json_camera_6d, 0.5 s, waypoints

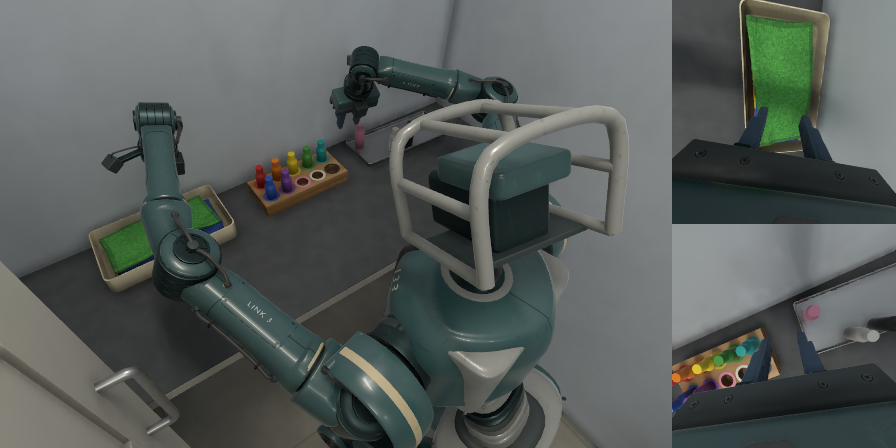R 32 -272 1109, -14 36 92, 92 -30 26, 36. L -372 -58 900, -25 60 76, -39 -78 49, 44. Base. Camera 781, -2 -67 -75
{"right": {"position": [0.032, -0.272, 1.109], "rotation": [-0.367, -0.883, 0.292, 0.919, -0.296, 0.259], "gripper": 0.036}, "left": {"position": [-0.372, -0.058, 0.900], "rotation": [-0.884, 0.175, -0.433, -0.393, -0.780, 0.488], "gripper": 0.044}, "base": [0.000, 0.000, 0.000]}

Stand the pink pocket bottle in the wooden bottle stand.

{"right": {"position": [0.071, -0.299, 1.153], "rotation": [-0.367, -0.884, 0.291, 0.920, -0.297, 0.257], "gripper": 0.036}, "left": {"position": [-0.372, -0.058, 0.900], "rotation": [-0.884, 0.175, -0.433, -0.393, -0.779, 0.488], "gripper": 0.044}, "base": [0.000, 0.000, 0.000]}
